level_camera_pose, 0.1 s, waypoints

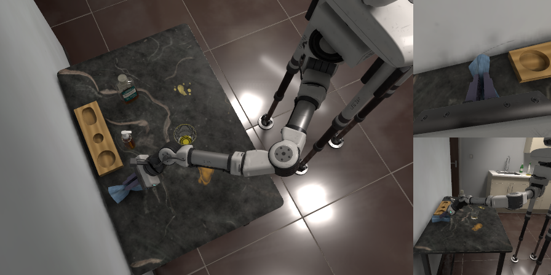R -255 1294 286, -71 62 -34, -43 1 90, 9. Base. Camera 2102, 2 94 34, 100 -2 0
R436823322429562466457501590009 B500500500

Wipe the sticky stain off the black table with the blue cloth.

R457820322432566468457500590005 B500501500
